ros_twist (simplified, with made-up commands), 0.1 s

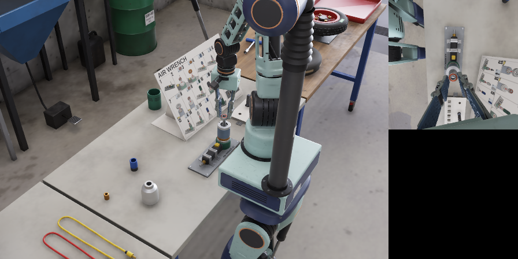R 283 -178 993, 0 0 -100, 96 29 0, 27. Base. Camera -408 1020 2029, 44 -64 -63, -83 -56 -1

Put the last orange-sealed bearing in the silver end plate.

twist: {linear: {x: -0.001, y: -0.001, z: -0.031}, angular: {x: 0.00, y: 0.00, z: 0.00}}
gripper: {position: 0.000}
cmd_vel: {linear: {x: 0.000, y: 0.000}, angular: {z: 0.00}}
